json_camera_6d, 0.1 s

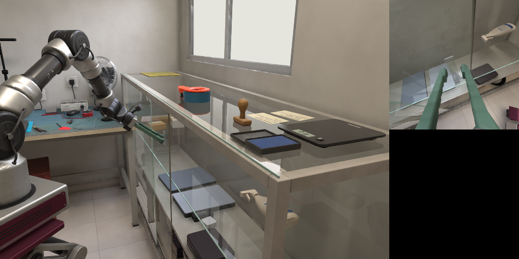R -159 41 1345, 80 52 30, 17 29 -94, 36. Camera 902, 0 -96 -29
{"arm": {"position": [-0.159, 0.041, 1.345], "rotation": [0.576, -0.803, -0.149, 0.166, 0.293, -0.942], "gripper": 0.036}}

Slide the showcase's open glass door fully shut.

{"arm": {"position": [-0.156, 0.042, 1.340], "rotation": [0.576, -0.804, -0.149, 0.166, 0.293, -0.942], "gripper": 0.036}}
